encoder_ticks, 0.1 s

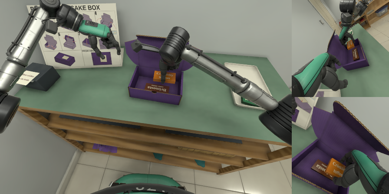R joints 62 27 -60 108 28 -98 69, 516 -50 108, 0 1 -100, 99 -17 0, 31, tips 15 13 125, 15 73 125, 6 45 63, -10 42 56, -22 41 51. L joints 60 36 -30 76 93 -88 -55, 563 173 170, 3 -20 -98, -17 96 -21, 34, tips 15 -13 124, 15 -80 125, 6 -44 75, -10 -40 66, -21 -39 60. Torso joints 273. Base. Head 3 47. Camera 119 4 470, 61 3 -79, 5 -100 0
2751,2356,1362,3278,2365,928,2833,31,15,13,125,15,73,125,6,45,63,-10,42,56,-22,41,51,2734,2456,1703,2914,3106,1046,1424,34,15,-13,124,15,-80,125,6,-44,75,-10,-40,66,-21,-39,60,273,0,0,2048,2080,2584

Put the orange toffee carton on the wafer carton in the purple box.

2739,2317,1327,3227,2327,963,2853,16,15,24,124,16,62,123,6,45,63,-11,42,56,-21,41,51,2734,2456,1703,2916,3106,1046,1426,34,15,-13,124,15,-81,125,6,-44,74,-10,-40,66,-21,-39,59,273,0,0,2048,2082,2584
